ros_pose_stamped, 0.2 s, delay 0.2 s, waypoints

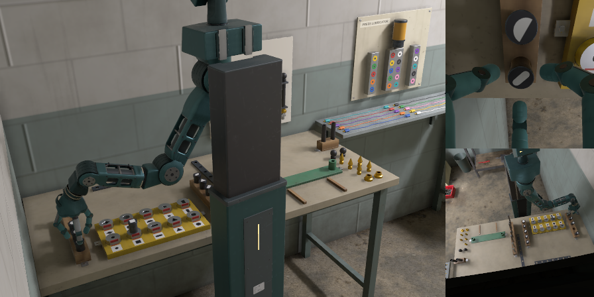R 170 490 92, 0 0 -100, -60 -80 0, 51, tips 0 -34 152, 30 17 152, -29 17 152. Base. Camera -1204 762 990, 77 -48 -42, -54 -84 -3
pose: {position: {x: 0.1700, y: 0.4900, z: 0.0925}, orientation: {x: 0.949, y: -0.315, z: 0.001, w: 0.001}}
gripper: {position: 0.0511}
thumb: {thumb_x: 0.0000, thumb_y: -0.0337, thumb_z: 0.1518}
index: {index_x: 0.0296, index_y: 0.0171, index_z: 0.1521}
middle: {middle_x: -0.0291, middle_y: 0.0168, middle_z: 0.1521}
base: {forward: 0.0000, left: 0.0000, turn_left: 0.000}

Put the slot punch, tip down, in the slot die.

pose: {position: {x: 0.1699, y: 0.4891, z: 0.0636}, orientation: {x: 0.949, y: -0.315, z: 0.001, w: 0.000}}
gripper: {position: 0.0392}
thumb: {thumb_x: 0.0000, thumb_y: -0.0288, thumb_z: 0.1518}
index: {index_x: 0.0243, index_y: 0.0143, index_z: 0.1521}
middle: {middle_x: -0.0238, middle_y: 0.0140, middle_z: 0.1521}
base: {forward: -0.0002, left: 0.0000, turn_left: -0.001}
